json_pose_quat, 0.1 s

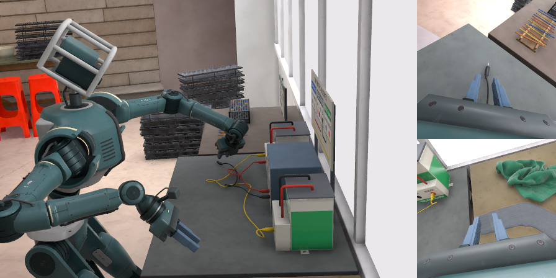R 422 -421 951, 71 1 -70, 1 -100 0, 26. L 465 491 859, -35 62 -71, 87 50 1, 26. Base. Camera 571 -1661 1638, -7 95 -31, 100 6 -6
{"right": {"position": [0.422, -0.421, 0.951], "rotation": [0.002, -0.923, -0.002, -0.385], "gripper": 0.026}, "left": {"position": [0.465, 0.491, 0.859], "rotation": [0.330, -0.461, -0.800, -0.195], "gripper": 0.026}, "base": [0.000, 0.000, 0.000]}

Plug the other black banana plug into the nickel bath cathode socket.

{"left": {"position": [0.462, 0.498, 0.855], "gripper": 0.020}}
